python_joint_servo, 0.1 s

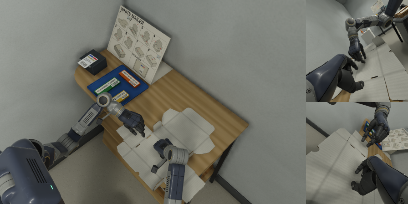R joints 22 59 -53 80 69 -83 -44, 537 -31 867, 14 -2 -99, 12 99 0, 14, tips 14 25 123, 16 65 124, 7 43 73, -10 40 65, -21 39 58. L joints 35 43 -32 86 83 -88 -54, 517 112 910, 13 -44 -89, -24 86 -46, 25, tips 15 -20 125, 15 -74 126, 6 -44 74, -10 -40 66, -21 -39 59. Torso joints 479. Base. Camera 138 -393 2019, 41 43 -80, 73 -68 0
right.servo_j([0.382, 1.034, -0.923, 1.395, 1.208, -1.442, -0.774])
right.gripper.move(0.014)
right.move_thumb(0.014, 0.025, 0.123)
right.move_index(0.016, 0.065, 0.124)
right.move_middle(0.007, 0.043, 0.073)
right.move_ring(-0.010, 0.040, 0.065)
right.move_little(-0.021, 0.039, 0.058)
left.servo_j([0.607, 0.755, -0.563, 1.500, 1.452, -1.536, -0.934])
left.gripper.move(0.025)
left.move_thumb(0.015, -0.020, 0.125)
left.move_index(0.015, -0.074, 0.126)
left.move_middle(0.006, -0.044, 0.074)
left.move_ring(-0.010, -0.040, 0.066)
left.move_little(-0.021, -0.039, 0.059)
torso.move(0.479)
base.move(0.000, 0.000, 0.000)

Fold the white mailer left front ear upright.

right.servo_j([0.383, 1.014, -0.936, 1.379, 1.198, -1.431, -0.790])
right.gripper.move(0.023)
right.move_thumb(0.015, 0.020, 0.125)
right.move_index(0.015, 0.073, 0.125)
right.move_middle(0.006, 0.043, 0.072)
left.servo_j([0.728, 0.600, -0.494, 1.567, 1.570, -1.615, -1.044])
left.gripper.move(0.024)
torso.move(0.478)
